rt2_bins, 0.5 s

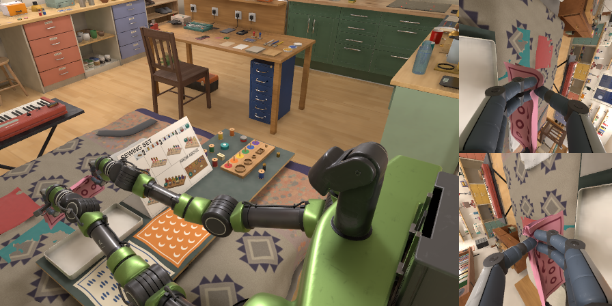R 1000 -93 245, 77 -2 -63, -63 3 -77, 0, tips 0 -7 142, 12 6 145, -12 7 145. L 1000 99 244, 77 1 -64, 64 -1 77, 0, tips 0 6 141, 12 -6 144, -12 -6 144. Base. Camera -5 462 1042, 47 -68 -56, -83 -56 -1

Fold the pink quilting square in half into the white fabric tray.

0 127 128 113 128 128 128 255 128 128 128 128 128 128 128 128 128 128 128 112 128 128 128 255 128 128 128 128 128 128 128 128 128 128 128 128
